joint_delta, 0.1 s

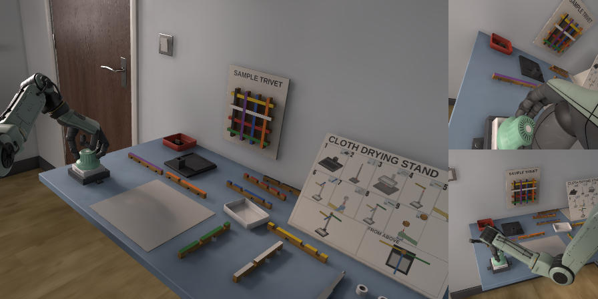R joints -45 13 93 -37 -97 72, 528 278 884, 1 0 -100, 82 -57 0, 42, tips 6 26 147, 33 84 149, 10 90 150, -13 50 69. Torso joints 723. Base. Camera -64 -728 1421, 74 54 -40, 62 -78 9

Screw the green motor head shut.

R500503497498485511485t517524496i497490498m498485496r500501499 B500500500
